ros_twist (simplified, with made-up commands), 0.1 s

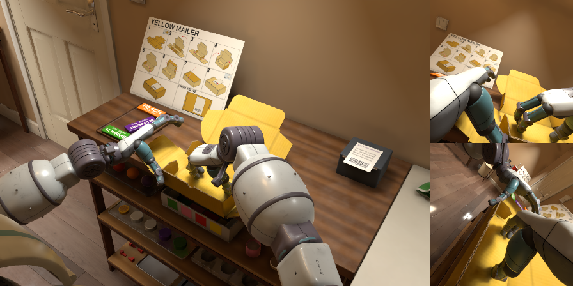R 745 -4 863, 28 2 -96, 6 100 3, 86, tips 18 4 153, 29 110 155, 6 111 154. L 747 126 906, 51 -71 -48, -85 -37 -37, 119, tips 16 44 130, 30 -160 130, 6 -160 131. Base. Camera 56 -507 1624, 66 47 -59, 59 -81 1

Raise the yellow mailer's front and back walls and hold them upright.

right_twist: {linear: {x: 0.000, y: 0.000, z: 0.000}, angular: {x: 0.00, y: 0.00, z: 0.00}}
right_gripper: {position: 0.087}
right_thumb: {thumb_x: 0.000, thumb_y: 0.000, thumb_z: 0.000}
right_index: {index_x: 0.000, index_y: 0.000, index_z: 0.000}
right_middle: {middle_x: 0.000, middle_y: 0.000, middle_z: 0.000}
left_twist: {linear: {x: 0.037, y: -0.012, z: -0.032}, angular: {x: 0.01, y: 0.43, z: -0.20}}
left_gripper: {position: 0.119}
left_thumb: {thumb_x: 0.014, thumb_y: 0.002, thumb_z: 0.000}
left_index: {index_x: 0.000, index_y: 0.000, index_z: 0.000}
left_middle: {middle_x: 0.000, middle_y: 0.000, middle_z: 0.000}
cmd_vel: {linear: {x: 0.000, y: 0.000}, angular: {z: 0.00}}
